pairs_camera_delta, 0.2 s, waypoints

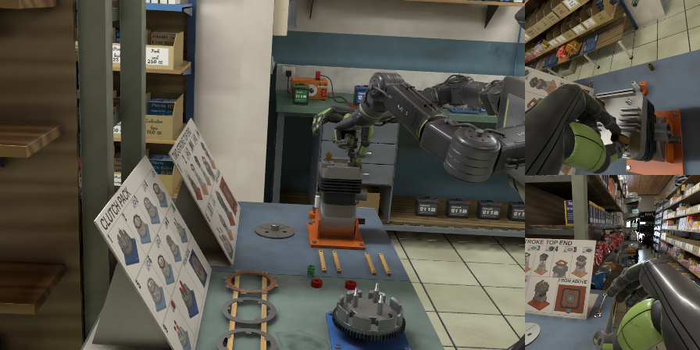R 196 -125 1948, -52 74 -43, -83 -56 3, 47, tips 15 16 124, 21 78 126, 4 78 126, -13 78 122, -28 80 109. L 232 -41 1613, -5 96 27, 51 25 -82, 0, tips 14 -36 124, 17 -57 125, 7 -44 68, -9 -40 61, -21 -40 55. Base. Camera 611, 5 -96 -27

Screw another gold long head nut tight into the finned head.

R: position x=+0 y=+0 z=+1 grip=+1 thumb thumb_x=+0 thumb_y=+0 thumb_z=+0 index index_x=+0 index_y=+0 index_z=+0 middle middle_x=+0 middle_y=+0 middle_z=+0 ring ring_x=+0 ring_y=+0 ring_z=+0 little little_x=+0 little_y=+0 little_z=+0 | L: position x=+0 y=+0 z=+1 rotation rx=-0.8 ry=+24.4 rz=+6.8 thumb thumb_x=+3 thumb_y=-20 thumb_z=-8 index index_x=+2 index_y=+21 index_z=-10 middle middle_x=+0 middle_y=+0 middle_z=-3 ring ring_x=-1 ring_y=-1 ring_z=-3 little little_x=+0 little_y=-1 little_z=-2 | base forward=+0 left=+0 turn_left=+0.0
